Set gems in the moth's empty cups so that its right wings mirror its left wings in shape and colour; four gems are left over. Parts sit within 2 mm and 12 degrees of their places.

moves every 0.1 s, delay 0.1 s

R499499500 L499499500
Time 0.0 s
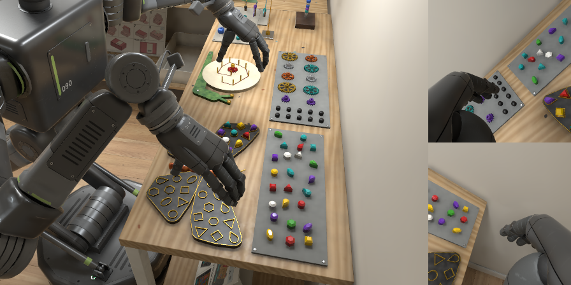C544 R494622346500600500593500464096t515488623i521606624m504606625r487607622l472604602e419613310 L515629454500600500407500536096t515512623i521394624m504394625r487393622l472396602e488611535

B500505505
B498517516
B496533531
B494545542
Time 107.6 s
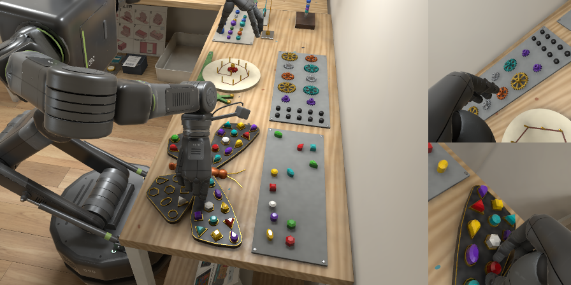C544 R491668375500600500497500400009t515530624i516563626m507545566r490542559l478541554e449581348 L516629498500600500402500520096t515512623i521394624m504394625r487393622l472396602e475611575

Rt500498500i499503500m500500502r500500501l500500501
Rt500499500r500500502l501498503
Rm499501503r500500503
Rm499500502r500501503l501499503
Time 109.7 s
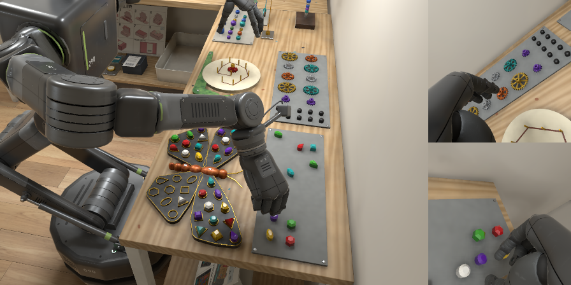C544 R529662360499600500556500417011t515529624i515565626m507544574r490541566l479539559e449585347 L516629498500600500402500520096t515512623i521394624m504394625r487393622l472396602e476611575

hold
R500499500
hold
hold
hold
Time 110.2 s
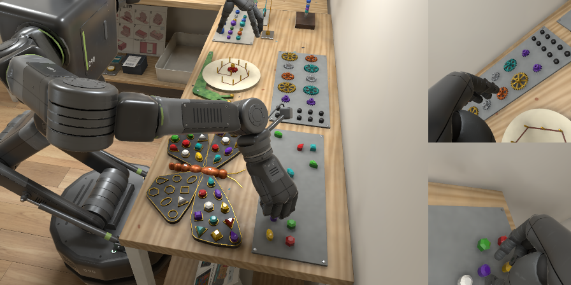C544 R531662360500600500560500420011t515529624i515565626m507544574r490541566l479539559e448586347 L516629498500600500402500520096t515512623i521394624m504394625r487393622l472396602e476611575

hold
R499500501
hold
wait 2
R500510501
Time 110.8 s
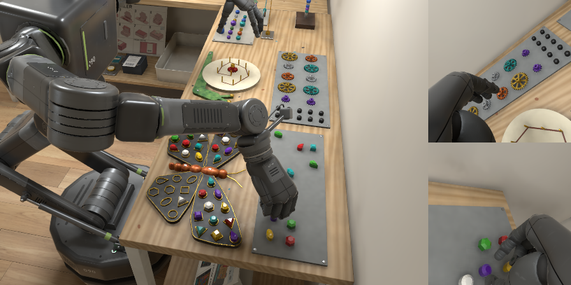C544 R531663360500600500560500420011t515529624i515565626m507544574r490541566l479539559e449586347 L516629498500600500402500520096t515512623i521394624m504394625r487393622l472396602e476611575

R501519501
R500518501
R500508500
hold
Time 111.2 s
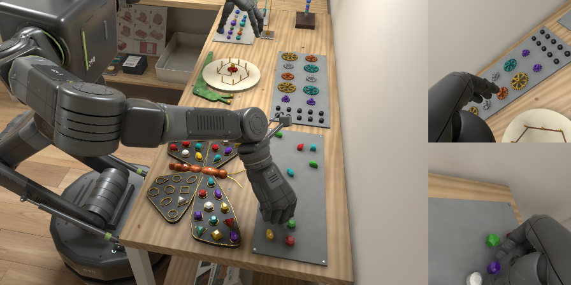C544 R531669360500600500560500420011t515529624i515565626m507544574r490541566l479539559e450589348 L516629498500600500402500520096t515512623i521394624m504394625r487393622l472396602e476611575

hold
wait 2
Rt500503500i500496500
Rt501505500i501494500
Rt500505500i501493500
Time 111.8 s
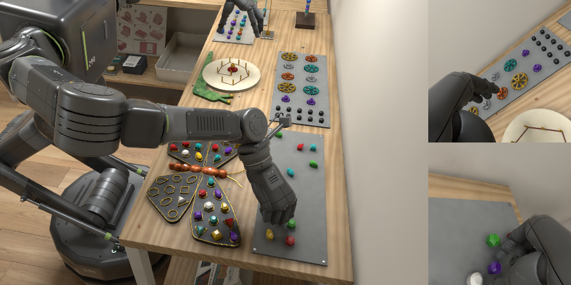C544 R531669360500600500560500420009t515530624i515564626m507544574r490541566l479539559e450589348 L516629498500600500402500520096t515512623i521394624m504394625r487393622l472396602e476611575

Rt500504500i501493500
Rt500502499i500496498
Rt501506498i501493497m500500497r500500498l500500498
R499497500500499500500r500500497
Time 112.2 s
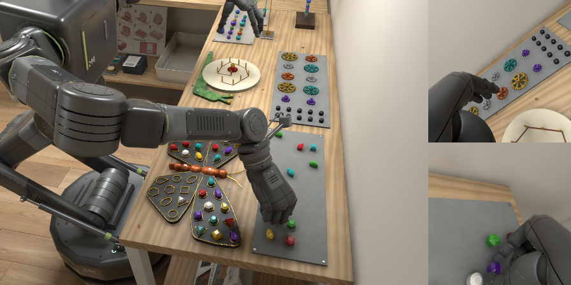C544 R531669360500600500560500420005t515531624i516559625m507544574r490541565l478539559e450589348 L516629498500600500402500520096t515512623i521394624m504394625r487393622l472396602e476611575

R498488500500497500500t501508498m500500497l501500497
R495479500500495500500i501494499m500500497r500500497
R483478501500491500500m500500497r500500497l501501498
R468485501500487500500
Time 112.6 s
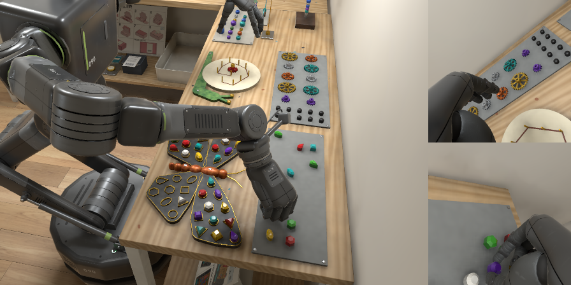C544 R530664360500600500563500423004t515532624i516560626m507544571r490541562l479539556e447586345 L516629498500600500402500520096t515512623i521394624m504394625r487393622l472396602e476611575

R455492502500485500500i501493498m500500497r500501498l500501498e456503469
R448495501500484500500e449512467
R446496502500484500500
R446497502500483500500
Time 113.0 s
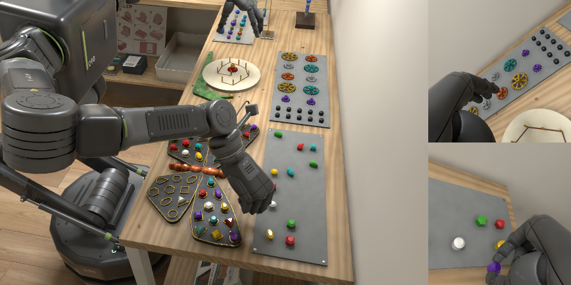C544 R513661361500600499577499437004t515532624i516560626m507544567r490541560l479540554e428588333 L515629498500600500402500520096t515512623i521394624m504394625r487393622l472396602e475611575

R446498503501483501500
R446499503501483501500e438523482
R446500502500484501500
R447501502500484500500
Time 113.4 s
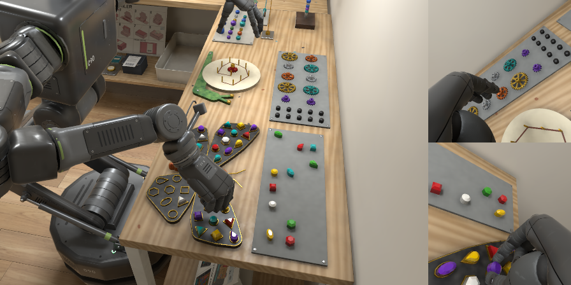C544 R490661362500600500591500458004t515532624i516560626m507544567r490541560l479540554e405596326 L515629498500600500402500520096t515512623i521394624m504394625r487393622l472396602e475611575

R452502502500484500500
R459505502500485500500
R474511502500487501500
R488515501500490501500
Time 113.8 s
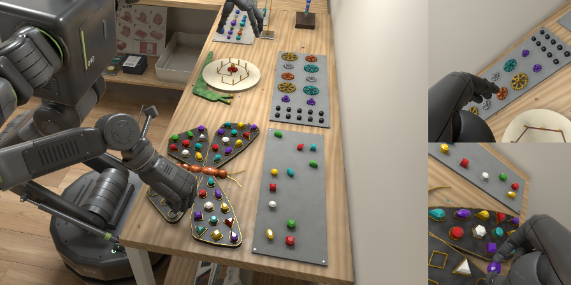C544 R476662362501600499597499474004t515532624i516560626m507544567r490541560l479540554e384604326 L515629498500600500402500520096t515512623i521394624m504394625r487393622l472396602e476611575

R497513500500494501500
R500506500
hold
hold
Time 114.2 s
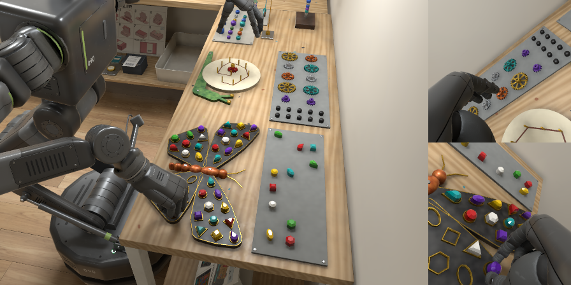C544 R474666362500600500598500482004t515532624i516560626m507544567r490541560l479540554e383605326 L515629498500600500402500520096t515512623i521394624m504394625r487393622l472396602e476611575

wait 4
R500498501
hold
hold
hold
R500503500
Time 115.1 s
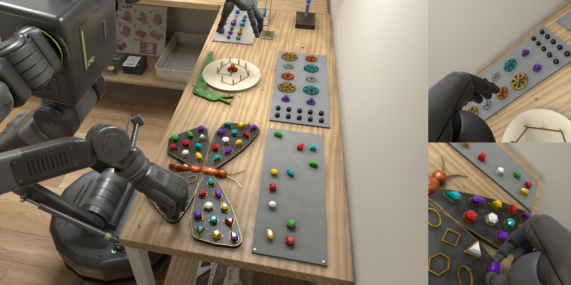C544 R474666362500600500598500481004t515532624i516560626m507544567r490541560l479540554e383605326 L515629498500600500402500520096t515512623i521394624m504394625r487393622l472396602e476611575

R500506500500501500500
R500505500
hold
hold
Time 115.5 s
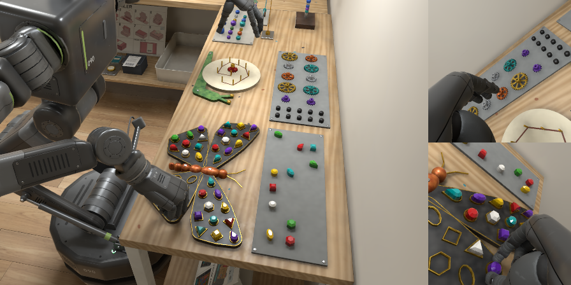C544 R474668362500600500598500481004t515532624i516560626m507544567r490541560l479540554e384605326 L515629498500600500402500520096t515512623i521394624m504394625r487393622l472396602e476611575

hold
Rt500503499i500496499
Rt500499500i500499500
Ri500501500
Rt500499500i500502500
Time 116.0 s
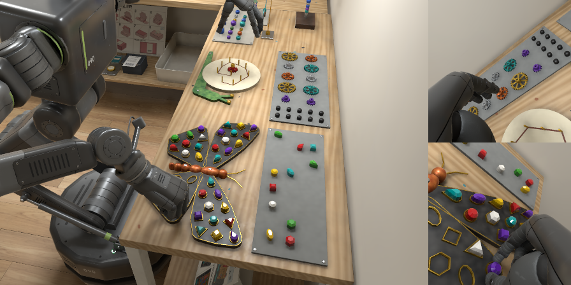C544 R474668362500600500598500481006t515531624i516560626m507544567r490541560l479540554e384605326 L515629498500600500402500520096t515512623i521394624m504394625r487393622l472396602e476611575

Rt500498500i500503500
Rt500497500i499503500
Ri499504500
Rt500499500m500500502r500500502l500500502
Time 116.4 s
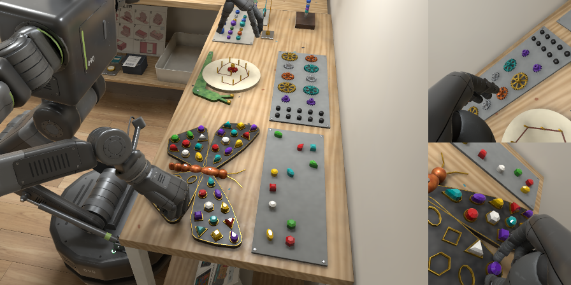C544 R474668362500600500598500481011t515528624i515564626m507544567r490541560l479540554e384605326 L515629498500600500402500520096t515512623i521394624m504394625r487393622l472396602e476611575

Rr500500503
Rt500501500r500500503
Ri500500499m500500502l500500502
Rr500500502
Rm499500502r500500502l500500502
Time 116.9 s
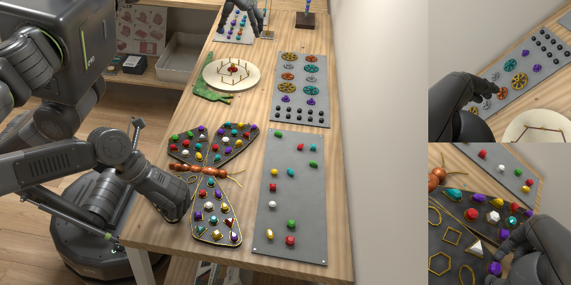C544 R474668362500600500598500481011t515529624i515565625m507544570r490541563l478540557e384605326 L515629498500600500402500520096t515512623i521394624m504394625r487393622l472396602e476611575

Rm499500502
Rm500500502r500500502
R500497500m500500502r500499501l500499501
R500489500m500500502r500499501
R503480499r500499501
R515480497l501500501
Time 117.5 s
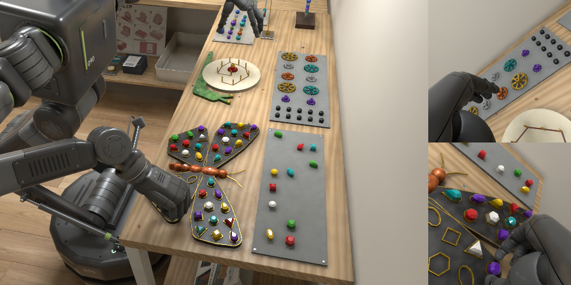C544 R475665362500600500598500481011t515529624i515566625m506544573r490540566l478539559e384604326 L515629498500600500402500520096t515512623i521394624m504394625r487393622l472396602e476611575

R530486493500501500500m500500501l501500501
R543493490
R549495488
R551497487e546484502
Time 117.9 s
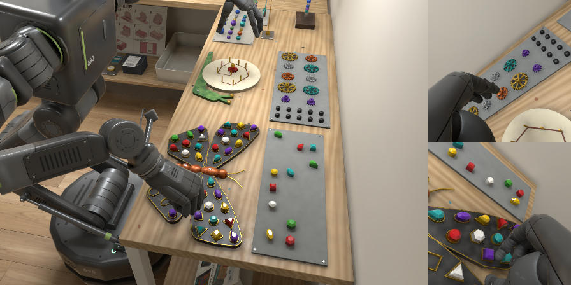C544 R489661359499600500598501480011t515529624i515566625m506543574r490540566l479539560e397600325 L515629498500600500402500520096t515512623i521394624m504394625r487393622l472396602e476611575

R552498487e547483505
R552499486
R551500487
R551501487
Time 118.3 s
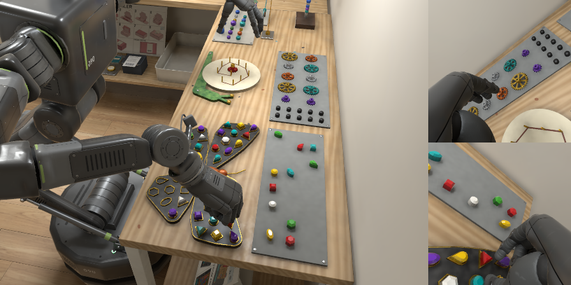C544 R509661353499600500598501480011t515529624i515566625m506543574r490540566l479539560e414594328 L516629498500600500402500520096t515512623i521394624m504394625r487393622l472396602e476611575

R549502488
R541503489
R531503492500501499500
R517502495
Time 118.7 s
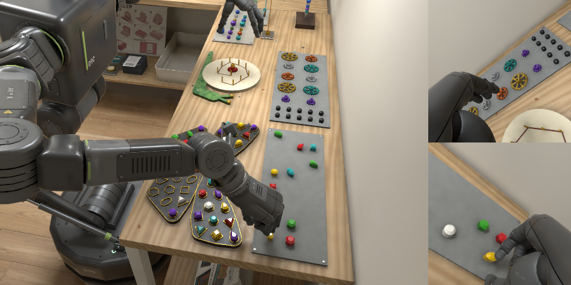C544 R524662349499600500598501480011t515529624i515566625m506543574r490540566l479539560e428594332 L516629498500600500402500520096t515512623i521394624m504394625r487393622l472396602e476611575

hold
hold
hold
hold
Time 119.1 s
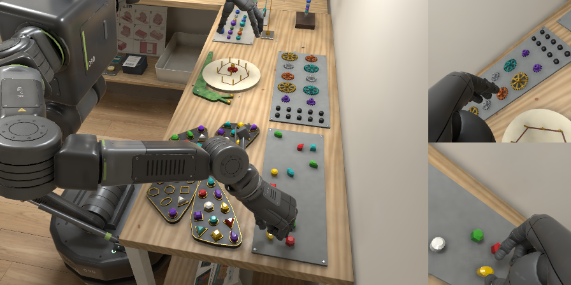C544 R527663349500600500598500479011t515529624i515566625m506543574r490540566l479539560e430594333 L515629498500600500402500520096t515512623i521394624m504394625r487393622l472396602e476611575

hold
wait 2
R498499500
hold
hold
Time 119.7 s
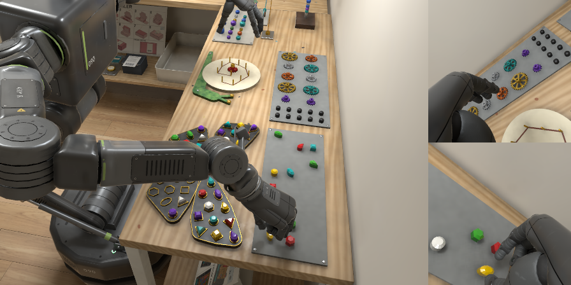C544 R527663348500600500598500479011t515529624i515566625m506543574r490540566l479539560e429594333 L515629498500600500402500520096t515512623i521394624m504394625r487393622l472396602e476611575

hold
R500510501e504500502
R500519501
R500518501500499500500
hold
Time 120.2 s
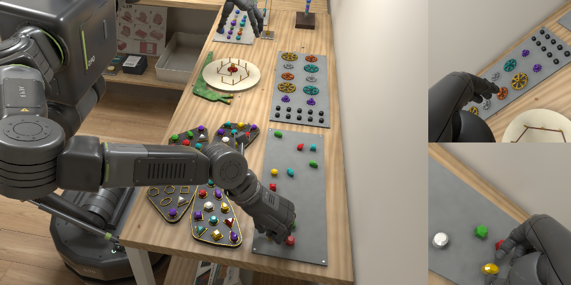C544 R527669349500600500598500480011t515529624i515566625m506543574r490540566l479539560e431595333 L516629498500600500402500520096t515512623i521394624m504394625r487393622l472396602e475611575

hold
hold
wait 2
Rt500505500i500496500
hold
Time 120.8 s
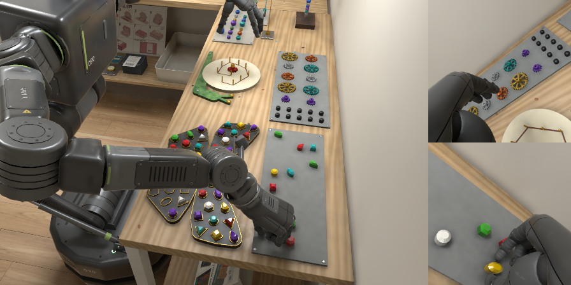C544 R527668349500600500598500480008t515531624i515564625m506543574r490540566l479539560e431595333 L516629498500600500402500520096t515512623i521394624m504394625r487393622l472396602e475611575

Rt500505500
Rt500505500i500496500
Rt500504500i500496500
Rt500505500i500496500
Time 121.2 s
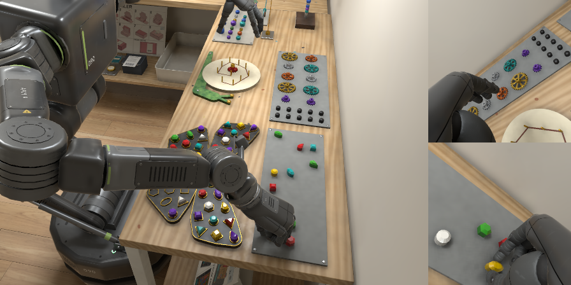C544 R527668349500600500598500480002t515535625i515561626m506544574r490540566l479539560e431595333 L515629498500600500402500520096t515512623i521394624m504394625r487393622l472396602e475611575

Rt500503499i500497499r500500499l500500499
Rt501505498i501495498m500500497r500500497l500500497
R499494500500502500500
R498483501500504500500t501508498i501493498m500500497r500500497
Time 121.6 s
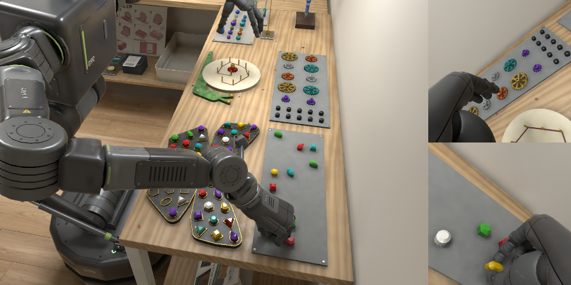C544 R527668349500600500598500479002t515535624i516560625m506544572r490540564l479539557e431595333 L516629498500600500402500520096t515512623i521394624m504394625r487393622l472396602e475611575

R492478507500508500500t500508498m500500497r500500497l501500498
R481481517500513500500m500500497r500500497l501501498
R470489526500518500500
R463493532500521500500m500500497r500501498l500501498
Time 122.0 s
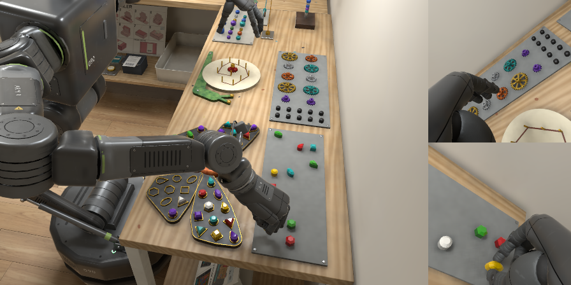C544 R521662354500600500593500464001t515536624i515560625m506544569r490540561l479540555e428592332 L515629498500600500402500520096t515512623i521394624m504394625r487393622l472396602e475611575

R459495536500522500500
R458496537500522500500
R457497537500522500500e510493506
R458498537500522501500
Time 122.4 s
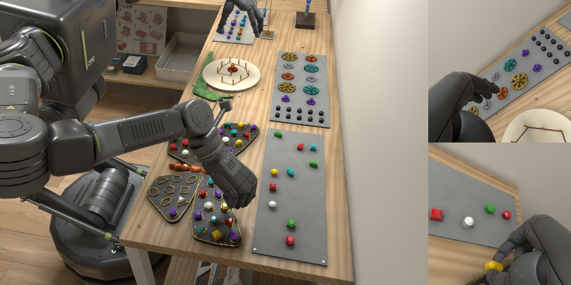C544 R504660369501600500577499436001t515536624i515560625m507544567r490541560l479541554e427591332 L515629498500600500402500520096t515512623i521394624m504394625r487393622l472396602e476611575

R458499537500522501500
R458500538500522501500
R459502535500522501500
R463504532500521501500m500500499r499501499
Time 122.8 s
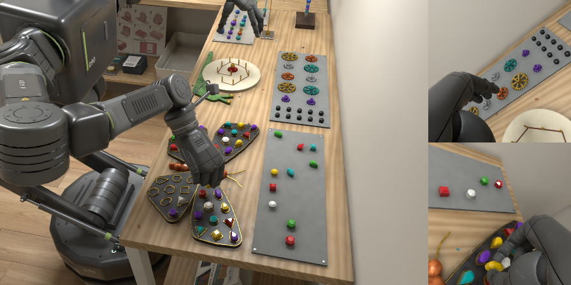C544 R491660381501600500559499419001t515536624i515560625m507544567r490541560l479541554e436589337 L516629498500600500402500520096t515512623i521394624m504394625r487393622l472396602e476612574

R473509523500518502500
R485515513500514502500
R494516505500509501500
hold
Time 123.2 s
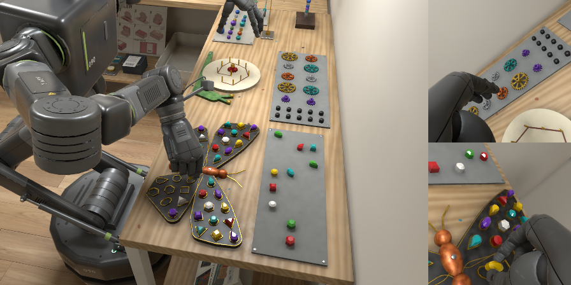C544 R484665387500600500542499409001t515536624i515560625m507544566r490541559l479541554e444592342 L516629498500600500402500520096t515512623i521394624m504394625r487393622l472396602e476612574

hold
R499499500501500501500
hold
hold
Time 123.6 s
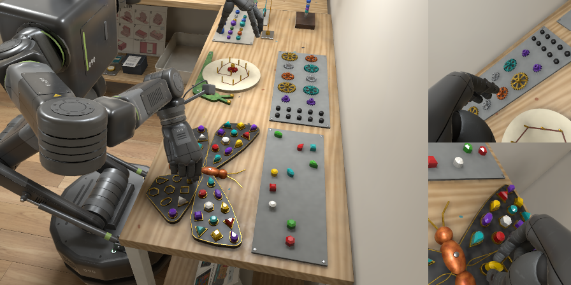C544 R484666387500600500541500409001t515536624i515560625m507544566r490541559l479541554e445592342 L515629498500600500402500520096t515512623i521394624m504394625r487393622l472396602e476612574

R499501500500497500500
R498503501500493500500
R498505501
R498505501
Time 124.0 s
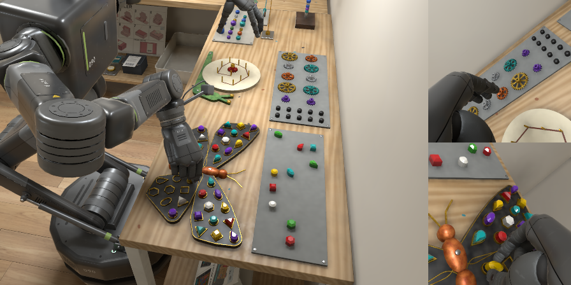C544 R483667387500600500547500412001t515536624i516560625m507544566r490541559l479541554e444593341 L515629498500600500402500520096t515512623i521394624m504394625r487393622l472396602e476612574

R499503500
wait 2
Rt501505499i501495499
Rt500502500i500498500
Rt500499500i500501500
Rt500499500i500501500
Rt500498500i500502500
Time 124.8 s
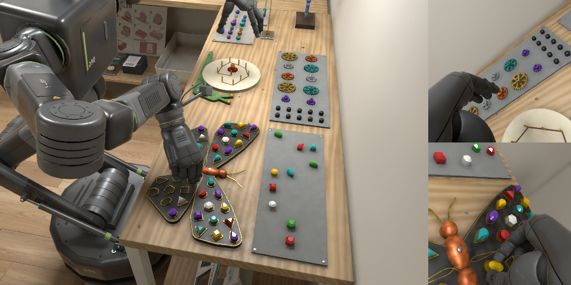C544 R483668387500600500547500412003t515535625i515561626m507544566r490541559l479541554e444593341 L516629498500600500402500520096t515512623i521394624m504394625r487393622l472396602e476612574

Rt500498500i500503500
Rt500496500i499504500
Rt500497500
Ri499503500
